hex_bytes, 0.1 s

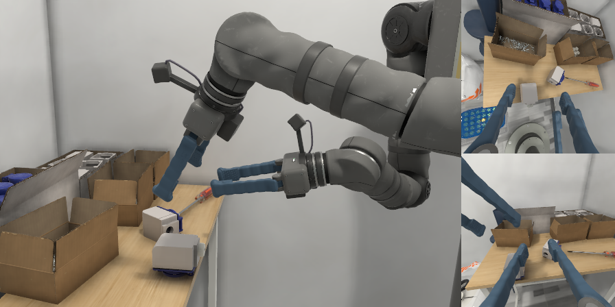R -9 235 761, -96 21 19, 17 -12 98, 44. L -81 194 674, -40 82 40, 35 -27 90, 96. Camera 389, 1 23 97, 100 -2 0

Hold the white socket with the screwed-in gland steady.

73576E7BB820867832A5279881787C89C8337DE39D
